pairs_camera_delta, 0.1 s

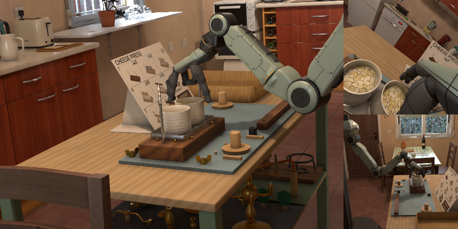R 57 -56 1847, 7 96 26, -88 -6 47, 113, tips 19 -10 148, 30 121 151, 8 123 150, -14 48 79. Base. Camera 574, -8 -96 -25

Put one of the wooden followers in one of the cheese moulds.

position x=-1 y=-16 z=-4 rotation rx=-0.1 ry=+0.0 rz=-0.1 thumb thumb_x=+0 thumb_y=+0 thumb_z=+0 index index_x=+0 index_y=+1 index_z=+0 middle middle_x=+0 middle_y=+0 middle_z=+0 ring ring_x=+0 ring_y=+0 ring_z=+0 | base forward=+0 left=+0 turn_left=+0.0
